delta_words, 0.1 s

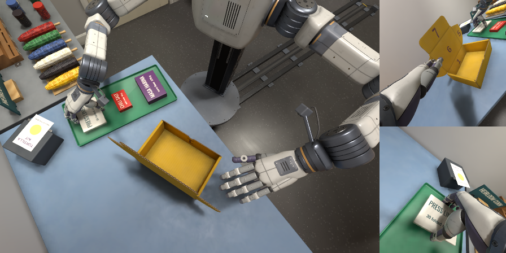R -351 707 315, 0 100 0, -86 0 -51, 85, tips 15 -4 125, 21 95 126, 4 96 125, -13 95 122, -27 92 108. L 198 543 78, -16 99 -5, 93 17 31, 30, tips 56 -104 75, 27 -143 97, 4 -153 102, -17 -145 97, -40 -123 85. Base. Camera 1537, 5 93 36, 100 -5 0

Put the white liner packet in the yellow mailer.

R right 8 up 35 near 3 ccw 2 close 15t500511502i499493501m500498500r500498500l500500500 L right 0 close 1t500500500i500500500m500501501r500500500l500500500 B500500500
